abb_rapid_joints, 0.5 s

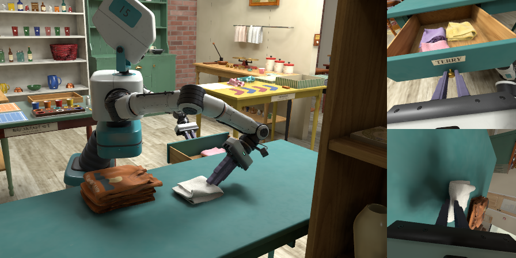R joints 109 40 -140 71 -65 112 85, 363 -445 804, -72 -28 -63, -59 -23 77, 15. L joints 40 74 -68 101 -54 37 -75, 447 242 675, 29 -71 -64, -92 -39 1, 21. Torso joints 214. Base. Camera 72 -1564 1350, 18 94 -29, 98 -19 2
T_ROB_R: MoveAbsJ [108.8,40.1,-140.3,70.6,-64.8,111.9,85.3], vmax, fine, tool0;
T_ROB_R: g_MoveTo 15.2;
T_ROB_L: MoveAbsJ [39.9,74.5,-68.0,101.0,-54.2,37.2,-75.1], vmax, fine, tool0;
T_ROB_L: g_MoveTo 21.4;
Set_torso [213.8];
Set_base [0.0,0.0,0.0];

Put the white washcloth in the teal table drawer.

T_ROB_R: MoveAbsJ [108.5,40.1,-140.3,70.5,-64.9,112.0,85.3], vmax, fine, tool0;
T_ROB_R: g_MoveTo 5.6;
T_ROB_L: MoveAbsJ [40.0,74.4,-67.9,100.9,-54.3,37.0,-75.0], vmax, fine, tool0;
T_ROB_L: g_MoveTo 0.4;
